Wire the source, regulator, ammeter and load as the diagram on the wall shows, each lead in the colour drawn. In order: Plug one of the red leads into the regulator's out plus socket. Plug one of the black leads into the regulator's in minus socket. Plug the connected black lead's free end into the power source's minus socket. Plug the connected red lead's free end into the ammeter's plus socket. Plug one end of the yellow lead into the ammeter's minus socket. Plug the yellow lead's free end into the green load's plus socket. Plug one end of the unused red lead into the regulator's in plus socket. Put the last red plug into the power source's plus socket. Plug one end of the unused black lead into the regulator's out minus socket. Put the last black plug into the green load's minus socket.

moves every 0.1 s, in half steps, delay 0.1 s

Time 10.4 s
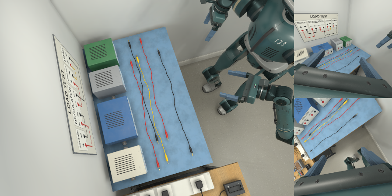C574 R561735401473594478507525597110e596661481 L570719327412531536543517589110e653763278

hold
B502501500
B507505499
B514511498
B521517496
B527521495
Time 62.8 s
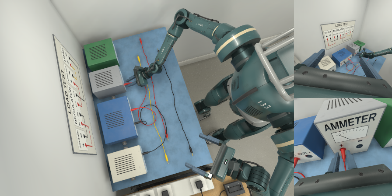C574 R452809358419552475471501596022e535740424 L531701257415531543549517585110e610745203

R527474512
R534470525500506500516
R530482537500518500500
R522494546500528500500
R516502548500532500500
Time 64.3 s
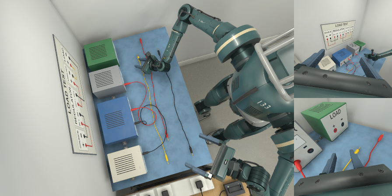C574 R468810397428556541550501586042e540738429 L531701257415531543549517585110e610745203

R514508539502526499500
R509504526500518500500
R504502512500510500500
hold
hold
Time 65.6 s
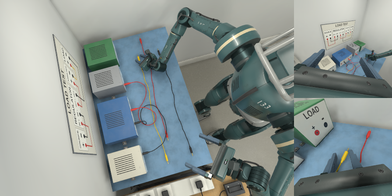C574 R466820406435557551562500578038e539743425 L531701257415531542549517585110e610745203

R498510501
hold
hold
R500504500500500497462
hold
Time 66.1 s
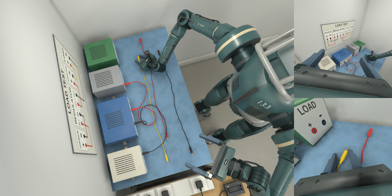C574 R466821406435556551562501578036e539744425 L531701257415531543549517585110e610745203

hold
hold
hold
hold
hold
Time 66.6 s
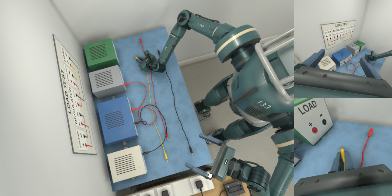C574 R466821406435557551562500578011e539744425 L531701257415531543549517585110e610745203

R501504504
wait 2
R501492502500492500500
R498478497499482498500
R492466483499474498500
R493462470500468500500
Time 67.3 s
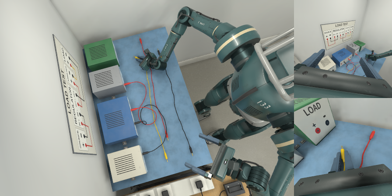C574 R465817405430557543552500585011e540739429 L531701257415531543549517585110e610745203

R491464462500464500500
R490468457500464500500
R492474453500464500500
R493482450500464500500
R492490449499464498500
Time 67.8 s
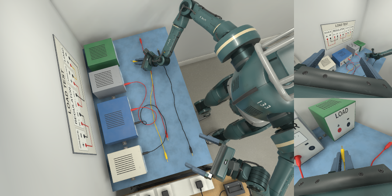C574 R463809392419557517521500598011e541731433 L531701257415531543549517585110e610745203

R489494448499464498500
R486498448500464500500
R481502452500464500500
R474506455499464498500
R468508461499466498500
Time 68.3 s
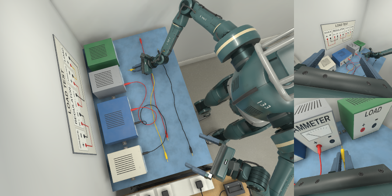C574 R459809379419557489486500599011e540731432 L531701257415531543549517585110e610745203

R471508472500474500500
R478506481500482500500
R489502488500490500500
hold
hold
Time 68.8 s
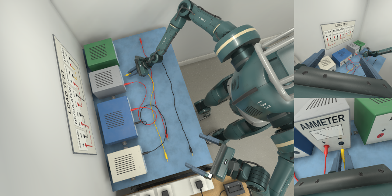C574 R454810374421557476471500596011e539732431 L531701257415531543549517585110e610745203

R501500502
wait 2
R495502496500500503500
R489502496498502504500
R489502496
R488500497
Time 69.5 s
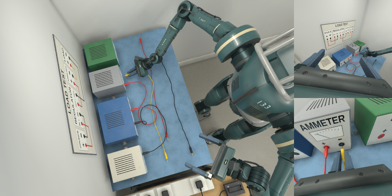C574 R452810373420555477472500596011e538734430 L531701257415531543549517585110e610745203

R485500496
R484500495
hold
hold
hold
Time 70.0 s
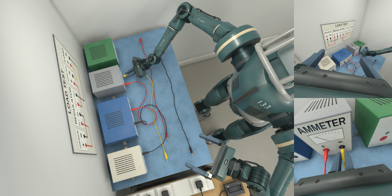C574 R450810373420555477472500596011e538735429 L531701257415531543549517585110e610745203

R488500497
R478500494
R474500492
R474500492
R475498494
hold
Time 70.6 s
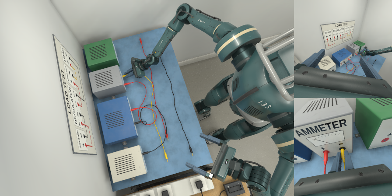C574 R448810372421556477472500596011e536736427 L531701257415530543549518585110e610745203

R479498496
R482498496
R492498499
R501498502
R503498500
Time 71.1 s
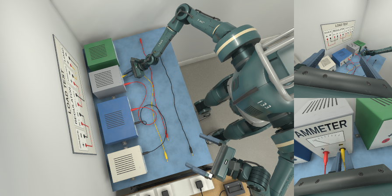C574 R447810372420556477472500596011e536736427 L530701257415531542549517586110e610745203

hold
hold
hold
R503498500498500501511
hold
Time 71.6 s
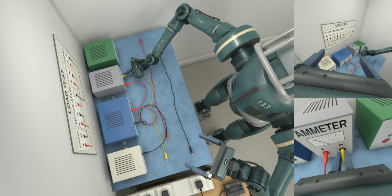C574 R448810372420555476472501596017e536736427 L531701257415531543549517585110e610745203

hold
hold
R503498500500500500504
R518484504
R534468499500498500516
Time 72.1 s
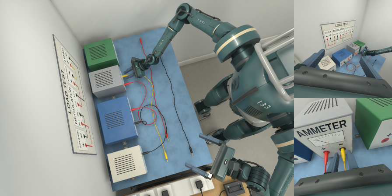C574 R449808372420555476472501596026e537734429 L531701257415531543549517585110e610745203

R548470464500490500500
R556484428500482500500
R553498408500478500500
R549504401500476500500
R546506398500476500500
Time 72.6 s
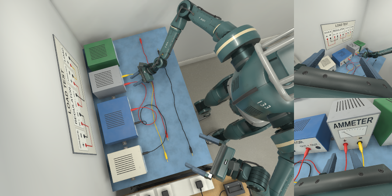C574 R464804354425555464457500590042e538734429 L531701257415531543549517585110e610745203

R547508400500476500500
R547506400499476498500
R547506400500478497500
R549506398500478500500
R549506401500476500500e476528455
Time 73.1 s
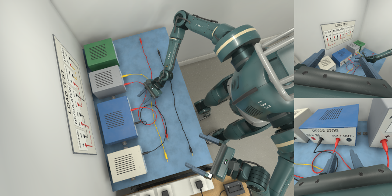C574 R477806326434555449438500579042e533744420 L531701257415531542549517585110e610745203

R549506401500476500500
R549506401500476500500
R549506401499476498500
R547506402499476498500
R549506401500476500500
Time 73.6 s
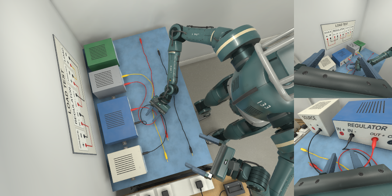C574 R490807298448555435422500563042e527751405 L531701257415531542549517585110e610745203

R549506401502478499500
R550506403500478497500
R550506403500476500500
R550506403500476500500
R548504404500478500500
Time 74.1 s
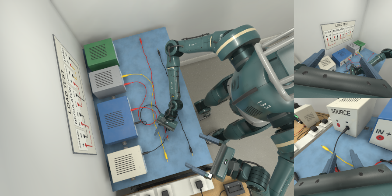C574 R504809271463555425410500544042e522756385 L531701257415531542549517585110e610745203

R542504416500480500500
R534504435499484498500
R522502459499490498500
R513500478500494500500
R506500491
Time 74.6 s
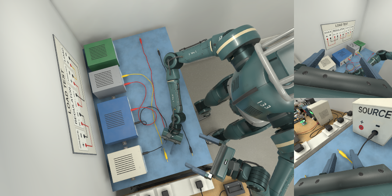C574 R512809255473555421405500532042e521756371 L531701257415531542549517585110e610745203

hold
hold
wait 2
R500500500e505506504
Re518522507
R500500500502500499500e528532511
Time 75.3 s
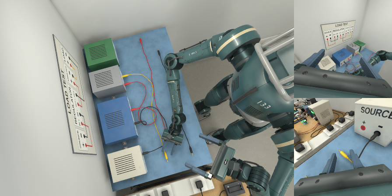C574 R512809255474555421405500532042e522758371 L531701257415531543549517585110e610745203

R503502500e533536510
Re534536509
Re536536508
Re526526505
hold
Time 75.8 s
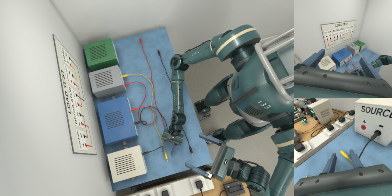C574 R513810255474555421405500532042e531767374 L531701257415531543549517585110e610745203

hold
hold
R496518485500500500496
R491538472
R490542473
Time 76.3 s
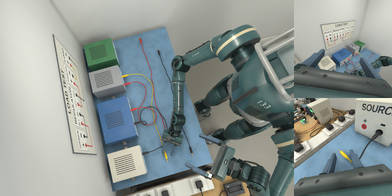C574 R512814252474555421405500532038e532768370 L531701257415531542549517585110e610745203

R491536482
R497524492
R500510497
R502502499
R500502500500500500462
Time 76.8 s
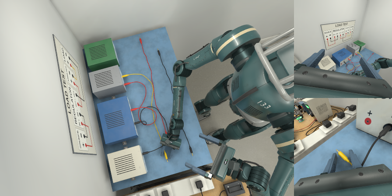C574 R510819249473555421405500532038e534769366 L531701257415531543549517585110e610745203

hold
hold
hold
hold
hold
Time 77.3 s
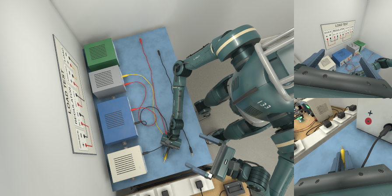C574 R511819249474555421405500532011e534769366 L531701257415531543549517585110e610745203

hold
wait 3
R496478508501510502500e516512511
R493454520501520502500
R486440545498526501500
R478440571498532501500
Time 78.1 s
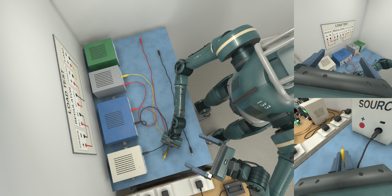C574 R509811255464555425410500544011e537772371 L531701257415531543549517585110e610745203

R472452583500534500500
R470470587500536500500e529514556
R467482592500536500500e535514556
R464488599500536503500
R464492602500536503500
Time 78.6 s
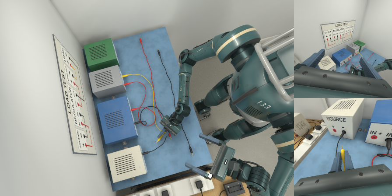C574 R500803280441555441429500571011e544774388 L531701257415531543549517585110e610745203

R463492605501536502500
R463492605500538500500
R463492605500538500500
R465492606501536502500e525490546
R465494606501534502500
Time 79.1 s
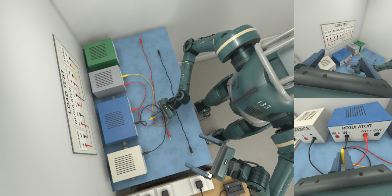C574 R490801310424555465458500591011e550772403 L531701257415531543549517585110e610745203

R465496604500526500500
R464496602500516500500
R465498601501508502500
R467500600
R467500600
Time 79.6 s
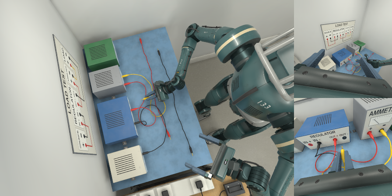C574 R480800338420555476471500596011e552759421 L531701257415531543549517585110e610745203

R466500598
R466502598e505426556
R466502598e504426549
R467504600e501424542
R466506598e501432532
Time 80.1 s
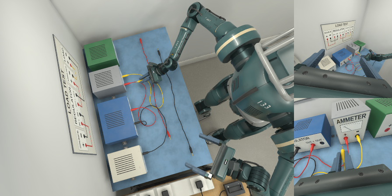C574 R471801366420555476471500596011e552738436 L531701257415531543549517585110e610745203

R466510598e502442523
R466514598e506456518
R466518598e508476511
R466520595500500500500e516498508
R461520589e517516502
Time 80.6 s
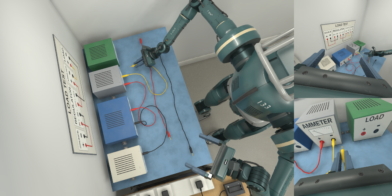C574 R462805393420555476471500596011e555729441 L531701257415531543549517585110e610745203

R457522580
R446518558
R438514534
R440510517
R452508509
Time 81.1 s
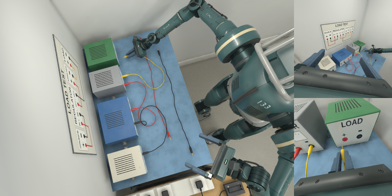C574 R447810406420555476471500596011e551737436 L531701257415531542549517585110e610745203

R471502504
hold
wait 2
R500500500
hold
hold
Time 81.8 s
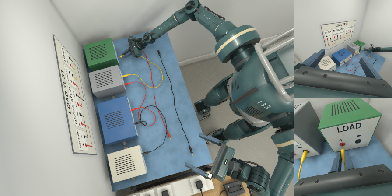C574 R443810407420555476471500596011e548737434 L531701257415531543549517585110e610745203

R497500500502502499500
R494500502500502497500
R491498502
R492500499
R488500497
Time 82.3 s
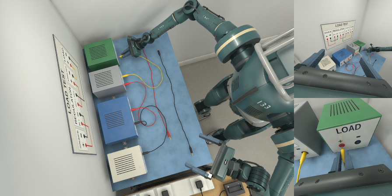C574 R441810407421556476472500596011e546736434 L531701257415531543549517585110e610745203

R485500496
R489500498
hold
hold
R488500497500502500500
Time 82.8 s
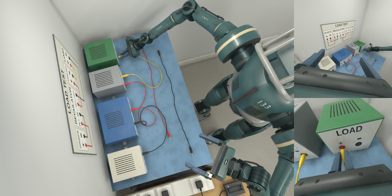C574 R440810406421556476471500596011e544736433 L531701257415531543549517585110e610745203

R478500494
R475500494
R475500494500500500500
R479500496
hold
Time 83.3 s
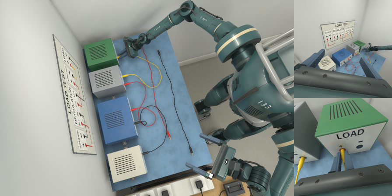C574 R437810405422558476471500596011e540735431 L531701257415530543549518585110e610745203

hold
hold
R492502499
R501502502
R503502500
hold
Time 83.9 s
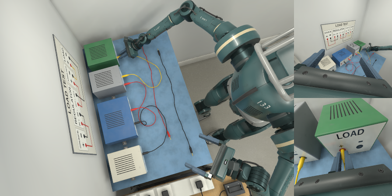C574 R437810405421557476472500596011e541736431 L530701257415531542549517586110e610745203

hold
hold
R503500500500500500511
hold
hold
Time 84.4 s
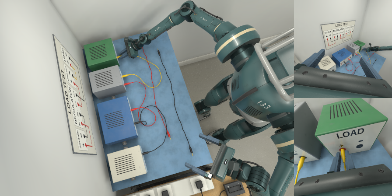C574 R438810405421557477472500596022e542736431 L531701257415531543549517585110e610745203

hold
R503498500500500500504
R518482507
R536468515500502500516
R544474522500512500500
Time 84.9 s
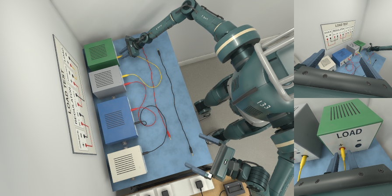C574 R442807407421557477473500596035e545731435 L531701257415531543549517585110e610745203

R540488527500522500500
R534498532501530502500
R532502533501536502500
R534506535501538502500
R535508536501538502500
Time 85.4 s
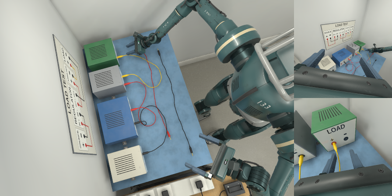C574 R452806416417556502502500600042e548724439 L531701257415531543549517585110e610745203

R536510538500536500500
R537508540500536500500
R537508540501538502500
R539510538501538502500
R539510538501538502500
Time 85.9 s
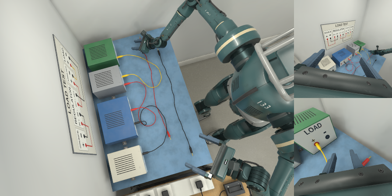C574 R462809427423556531537500593042e549724439 L531701257415531543549517585110e610745203

R539510538501538502500
R536508535501536502500
R534508532500530500500
R526506521500522500500
R514502512500514500500
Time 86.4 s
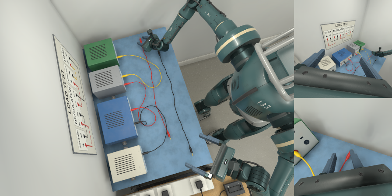C574 R472811436436556552563499578042e550728439 L531701257415531543549517585110e610745203

R504500505
R501500502
hold
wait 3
R498500501e490492497
Re485484496
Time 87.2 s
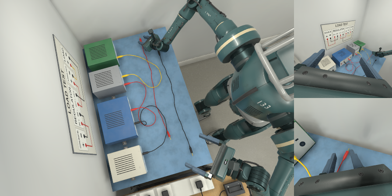C574 R473812436437556554565500576042e550727439 L531701257415531543549517585110e610745203

Re481484494
R501500502
Re486490495
R503502500500502500500
Re485492494
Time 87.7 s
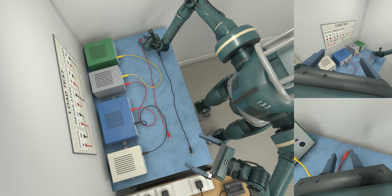C574 R472812436437556554565500576042e546724438 L531701257415531543549517585110e610744203

R501502502500500500500
Re490488497
R504502502
Re493490498
hold
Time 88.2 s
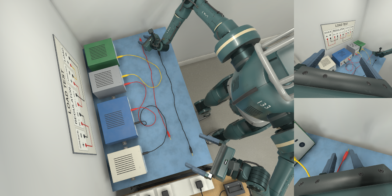C574 R472812436437556554565500576042e543721437 L531701257415531542549517585110e610744203

Re488494494
R503502500
Re493492498
hold
R500500500e488492494
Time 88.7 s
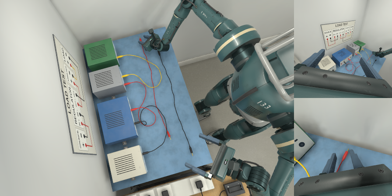C574 R472811436437556554565500576042e541720436 L531701257415531542549517585110e610745203

Re488490494
hold
Re492496496
hold
hold
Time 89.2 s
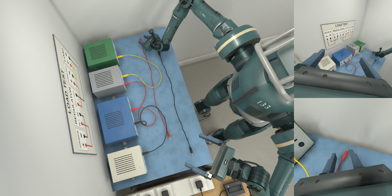C574 R472811436437556554565500576042e539718435 L531701257415531543549517585110e610745203

R501502502
hold
R500500500500500500496
R494512505
R485534514498502501500
